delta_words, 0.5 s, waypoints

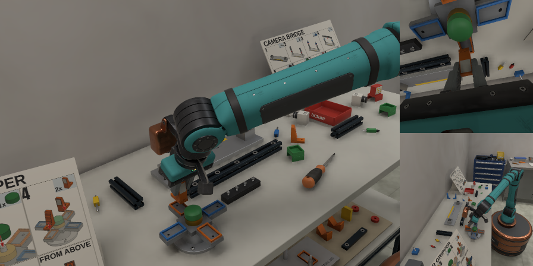R -91 503 689, -27 89 37, -81 0 -59, 21. Camera 620, -4 47 88, 100 9 0

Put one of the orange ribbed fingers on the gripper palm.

R down 8 near 8 ccw 1 close 21
